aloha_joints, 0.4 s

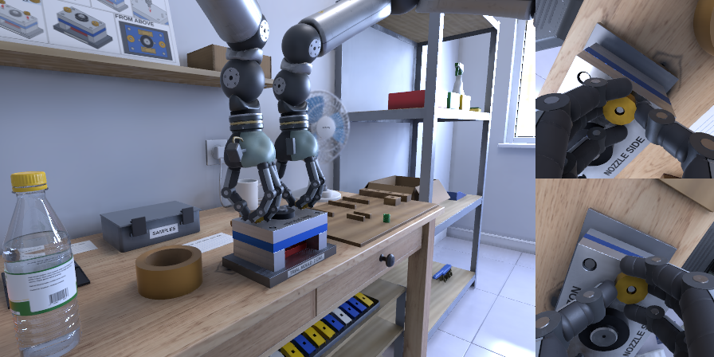R joints 111 3 -125 91 -57 23 -31, 517 -7 872, -5 -3 -100, -88 -48 6, 22, tips 0 -15 143, 23 6 142, 0 24 147, -23 5 142. L joints 103 27 -113 100 -70 11 11, 517 121 872, -5 -4 -100, 88 47 -6, 21, tips 0 16 143, 23 -4 142, 0 -23 147, -23 -3 142. Torso joints 695. Base. Camera 116 492 1017, 69 -70 -15, -71 -70 -2
[1.792, 0.470, -1.970, 1.744, -1.221, 0.198, 0.186, 0.17, 0.000, 0.016, 0.143, 0.023, -0.004, 0.142, 0.000, -0.023, 0.147, -0.023, -0.003, 0.142, 1.937, 0.047, -2.184, 1.584, -1.003, 0.404, -0.550, 0.17, 0.000, -0.015, 0.143, 0.023, 0.006, 0.142, 0.000, 0.024, 0.147, -0.023, 0.005, 0.142, 0.695, 0.000, 0.000, 0.000]

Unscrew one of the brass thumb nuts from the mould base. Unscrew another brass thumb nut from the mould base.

[1.734, 0.547, -1.883, 1.813, -1.250, 0.102, 1.110, 0.05, 0.000, 0.002, 0.137, 0.023, -0.006, 0.143, 0.000, -0.001, 0.140, -0.023, -0.005, 0.143, 2.005, -0.012, -2.265, 1.634, -0.910, 0.407, -1.388, 0.05, 0.000, 0.002, 0.135, 0.023, 0.005, 0.142, 0.000, 0.000, 0.139, -0.023, 0.005, 0.142, 0.696, 0.000, 0.000, 0.000]
